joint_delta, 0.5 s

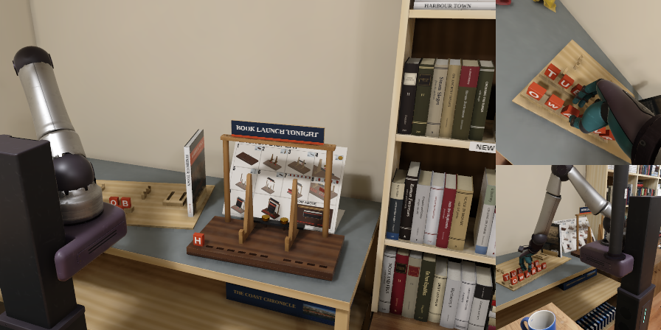R joints -55 46 -10 112 59 -16 -26, 430 324 74, 0 -1 -100, 97 25 0, 25, tips 15 27 124, 23 66 126, 6 67 125, -10 40 66, -21 39 60. Torso joints 795. Base. Camera -788 -826 802, 86 35 -36, 38 -93 -1

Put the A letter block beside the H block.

R515527521493476475527484t500507500i500489500m500491500r500500500l500500500 B500500500
